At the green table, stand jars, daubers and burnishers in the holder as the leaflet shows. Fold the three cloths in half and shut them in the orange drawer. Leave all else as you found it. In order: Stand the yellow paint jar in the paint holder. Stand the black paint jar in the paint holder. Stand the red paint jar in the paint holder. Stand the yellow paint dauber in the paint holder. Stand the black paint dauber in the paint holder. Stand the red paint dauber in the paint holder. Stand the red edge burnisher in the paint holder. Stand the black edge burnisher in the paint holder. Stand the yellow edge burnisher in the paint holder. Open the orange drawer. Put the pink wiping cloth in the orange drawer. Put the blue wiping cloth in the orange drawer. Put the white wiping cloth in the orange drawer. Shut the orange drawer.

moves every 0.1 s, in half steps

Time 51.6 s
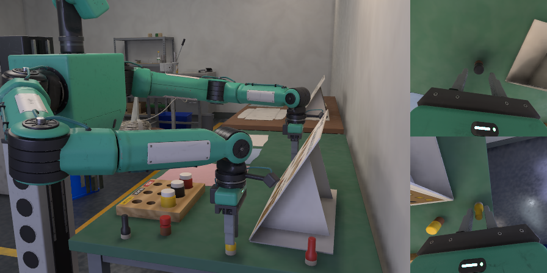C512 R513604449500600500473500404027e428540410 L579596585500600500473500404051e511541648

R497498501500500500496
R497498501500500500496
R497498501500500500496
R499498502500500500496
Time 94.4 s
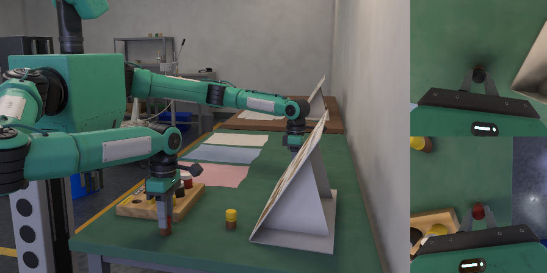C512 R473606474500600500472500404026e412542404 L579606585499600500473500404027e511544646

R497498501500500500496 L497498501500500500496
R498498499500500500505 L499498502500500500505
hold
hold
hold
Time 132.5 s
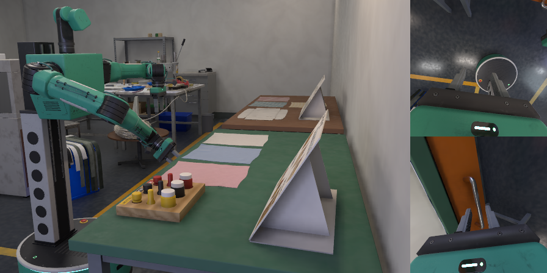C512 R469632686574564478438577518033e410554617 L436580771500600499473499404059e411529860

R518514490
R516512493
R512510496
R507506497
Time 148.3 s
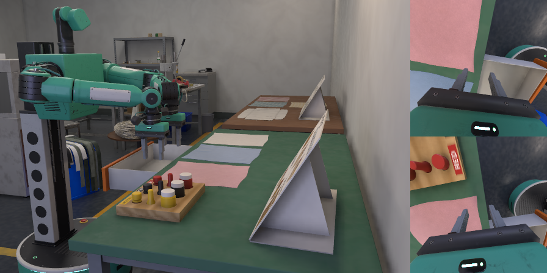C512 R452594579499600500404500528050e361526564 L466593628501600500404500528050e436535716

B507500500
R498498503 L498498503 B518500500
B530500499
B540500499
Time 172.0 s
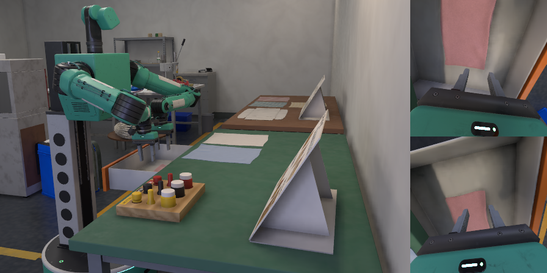C512 R432620672505600499404505528047e432547581 L446621720504600499404505528045e476564806

R501468498502500508500e501472494 L503468499
R500480500501500505500 L500480500501500505506
R500490500 L500490500
hold
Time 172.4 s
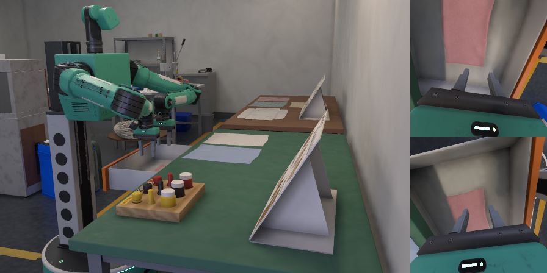C512 R432616672500600500404500528047e432543581 L447616720500600500404500528045e477561806

hold
L498498499500500500506
hold
L498500499501500498497
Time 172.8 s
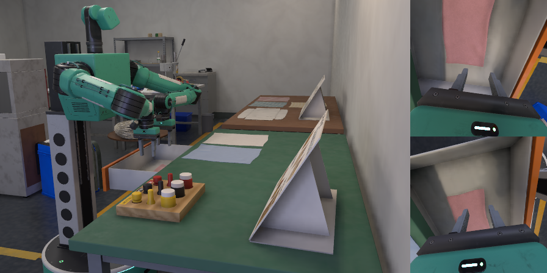C512 R432616672500600500404500528047e432543581 L447616720499600500404500528051e477561806

hold
L497498501500500500500
L497498501e502492501
hold
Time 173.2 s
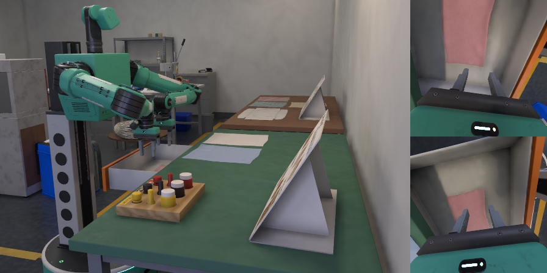C512 R432616672500600500404500528047e432543581 L447616720500600500404500528048e478561806

hold
hold
hold
R503492499 L504492498
R509484496 L509484496
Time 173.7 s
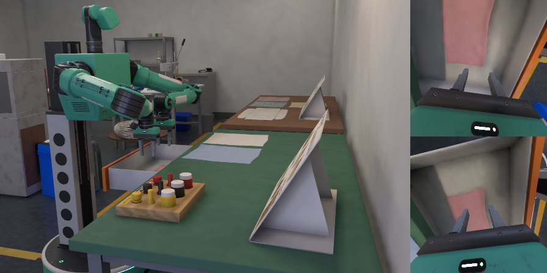C512 R432615672500600500404500528047e432543581 L447615719500600500404500528048e478560806

R519472492 L519472495
R527464490 L528462491
R539458486 L542456485
R549456481 L552456480
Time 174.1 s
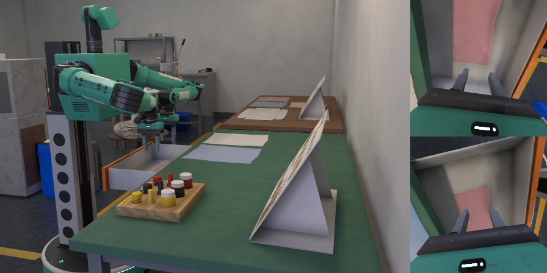C512 R438609670500600500404500528047e431537578 L454608718500600500404500528048e480555806

R560460473500502500500 L565460474
R571468468 L573468467501502498500
R579476461500502500500 L582476461
R587480457500502500500e488480486 L590482456500502500500
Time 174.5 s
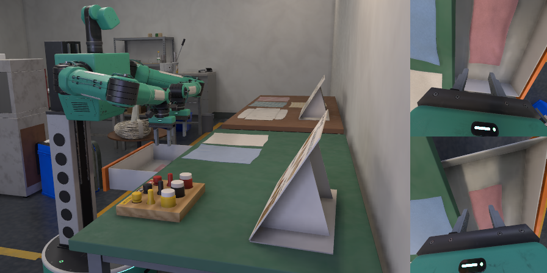C512 R453602663500600500404500529047e429532575 L469602711500600500404500529048e483550802

R588484455e492482490 L592486455500504500500
R587484457501504498500e496484495 L591486457
R587484457 L590484456499502497500e518484459
R588484455 L590484456499502497500e517482456
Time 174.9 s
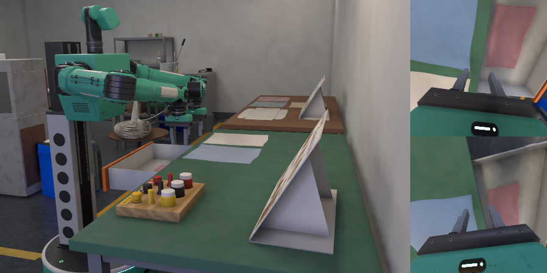C512 R472599654500600500405500531047e427528573 L489599702499600500405499531048e487547794

R590484456498502499500 L592484455e516484451
R587486457500504500500 L591486457498502499500e515486448
R585486460 L588486459498504499500
R578490463 L583488463
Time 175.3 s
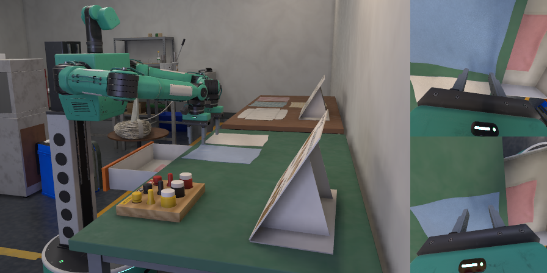C512 R491596645499600501406499533047e430527576 L509596693499600500406499533048e490544783

R570492470499502497500 L573492467
R562496474 L566496472
R549500481 L554500481
R535502488 L541502487
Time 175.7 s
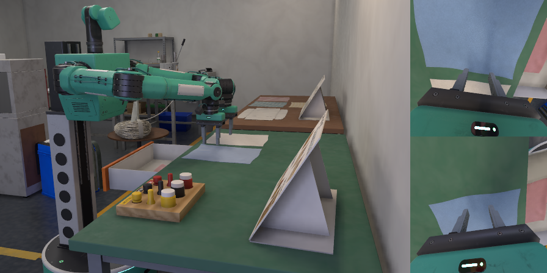C512 R505596639500600501406500534047e433527580 L523595687499600500406499533048e491542774

R523500493 L526502492
R515498498 L515500495
L507498500501500498500
R500498500 L500498500
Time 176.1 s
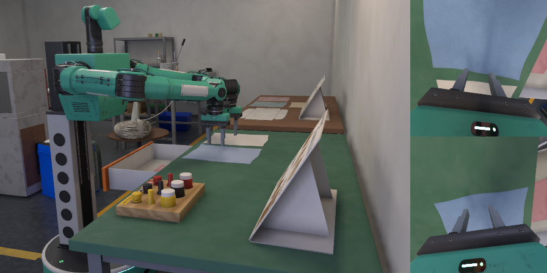C512 R509596638500600501406500534047e435528582 L528596686500600500406500533048e492542771

hold
hold
R497504501 L497504501
R499510502 L497510501
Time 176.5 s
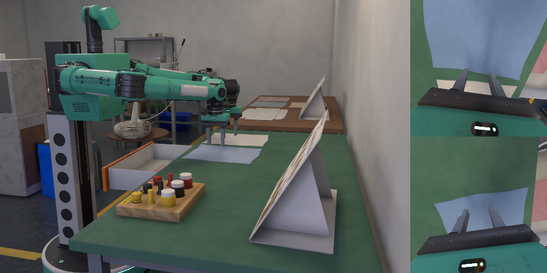C512 R509596638500600500406500534047e435528581 L527596686500600500406500533048e492542771

R497520501 L496520502
R496528502499500502500 L495526504
R496534502 L495534504500502500500
R496536502 L495536504
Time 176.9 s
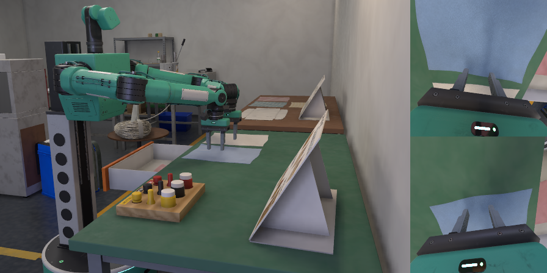C512 R509602638499600500406499534047e435531582 L527602686500600500406500534048e491545772

R497534501 L493536503
R496532502 L495530501e498510496
R498524503 L497524501
R497516501 L499516502
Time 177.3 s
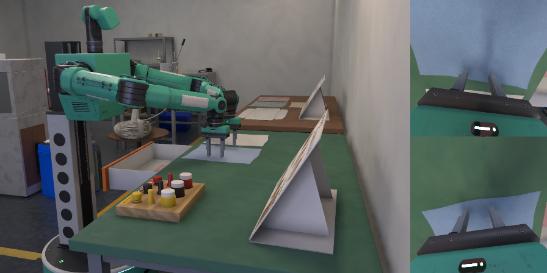C512 R508609639499600500406499534047e436534583 L526609687500600500406500534048e490548772

R498510499 L497510501
R497506501 L497506501
hold
hold
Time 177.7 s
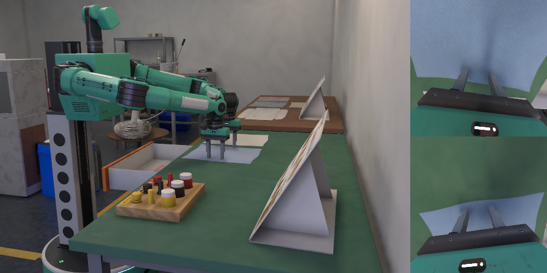C512 R508611639499600500406499534047e436535583 L526611687500600500406500534048e490549772

hold
R499500502 L499500502
R499504502 L499502502
R497506501 L499504502
R498504499 L497502501
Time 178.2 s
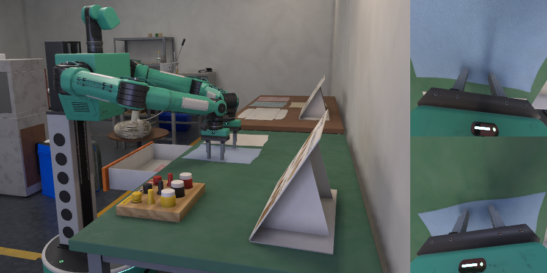C512 R508612639499600500406499534047e436536583 L526611687500600500406500534048e490549772

R498502499 L497502501
hold
hold
hold
R499500502498500499495 L498500499500500500494
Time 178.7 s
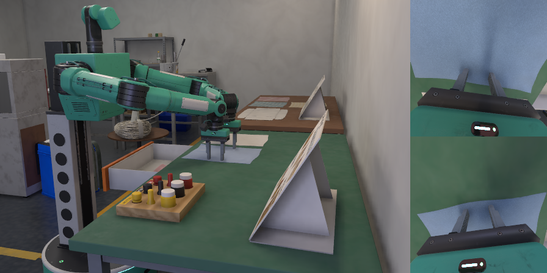C512 R508612639499600500406499534047e436536583 L526612687500600500406500534048e490550772

hold
R497500501500500500497
hold
hold
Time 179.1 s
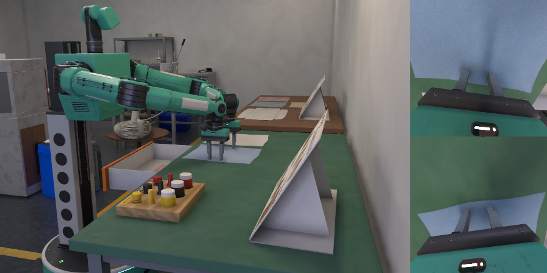C512 R508612639500600500406500534039e436536584 L526612687500600500406500534043e490550771

hold
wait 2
R500500500500500500505
hold
R497500501500500500497
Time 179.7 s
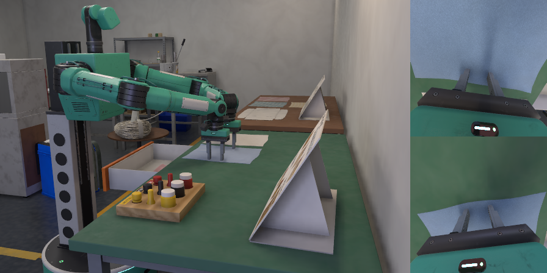C512 R508612639499600500406500534044e436536584 L526612687500600500406500534043e490550771

hold
hold
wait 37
R498500499500500500494 L499500502498500499494
hold
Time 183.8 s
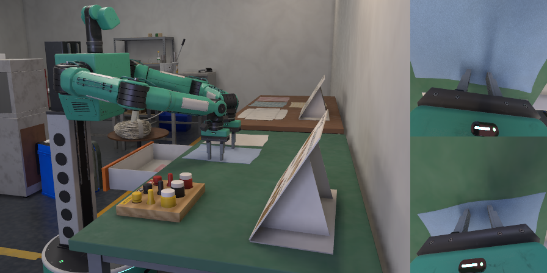C512 R508612639499600500406500534036e436536584 L526612687500600500406500534037e490550772

hold
L500500500500500500497
hold
hold
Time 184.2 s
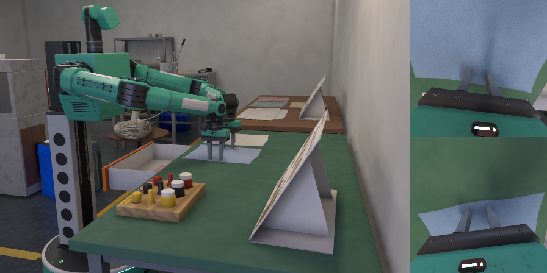C512 R508612639499600500406500534036e436536584 L526612687500600500406500534034e490550772

R499500502500500500494 L497500501500500500497
L497500501500500500497
L497500501500500500497
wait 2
L500500500500500500496
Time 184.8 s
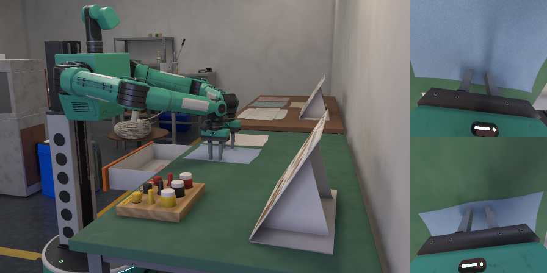C512 R508612639499600500406499534030e436536584 L526612687500600500406500534028e490550772

hold
L500500500500500500503
R499500502500500500494 L499500502500500500497
hold
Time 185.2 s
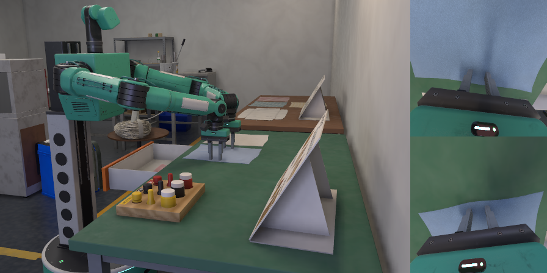C512 R508612639499600500406499534030e436536584 L526612687500600500406500534030e490550771

hold
hold
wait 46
R497500501501500498494 L497500501500500500494
hold
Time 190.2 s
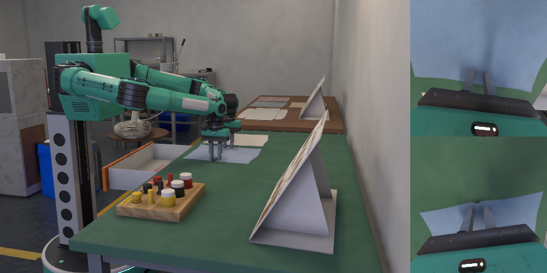C512 R508612639500600500406500534018e436536584 L526612687500600500406500534018e490550772

hold
hold
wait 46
R498500499500500500494 L500500500500500500494
hold
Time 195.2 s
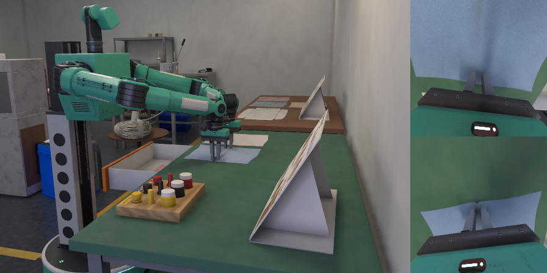C512 R508612639500600500406500534012e436536583 L526612687500600500406500534012e490550771

R497502501500500500497 L497500501
L497500501
hold
R499500502500500500497 L497500501500500500496
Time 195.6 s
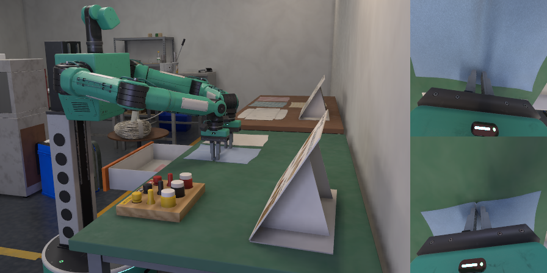C512 R508612639500600500406500534005e436536583 L526612687500600500406500534006e490550771

hold
hold
R497500501500500500497 L498500499500500500497
hold
